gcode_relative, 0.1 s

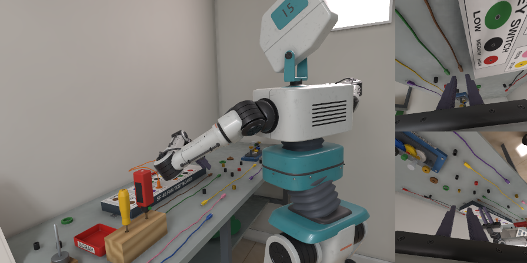R 538 -206 1073, 36 61 -71, -86 51 0, 30. L 544 119 912, 27 -65 -71, 92 38 0, 24. Base. Camera -620 779 1324, 87 -47 -17, -48 -88 -6

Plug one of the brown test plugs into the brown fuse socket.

T2 G91 G1 X3.5 Y-8.6 Z-6.5 A-0.1 B0.0 C1.5 S23.9
